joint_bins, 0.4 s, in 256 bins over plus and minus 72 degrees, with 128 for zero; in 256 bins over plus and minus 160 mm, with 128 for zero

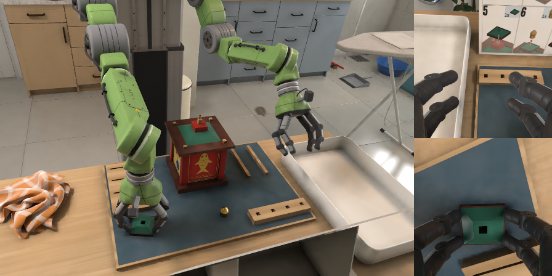R joints -4 30 28 23 151 95 -95, 619 -158 31, 0 0 -100, -34 -94 0, 50, tips 18 -33 146, 18 33 147, -18 33 146, -18 -33 146. L joints 14 -27 56 76 31 -71 94, 591 279 163, 71 0 -70, 0 -100 0, 61, tips 18 38 146, 18 -38 146, -18 -39 146, -18 39 146. Torso joints 794. Base. Camera 1150 -233 679, -75 31 -59, 33 94 8

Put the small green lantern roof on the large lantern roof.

128 128 128 128 128 128 128 52 128 134 127 128 120 126 128 120 126 128 136 126 128 128 128 128 128 128 128 124 128 128 128 128 128 128 128 128 128 128 128 128 128 128 128 128
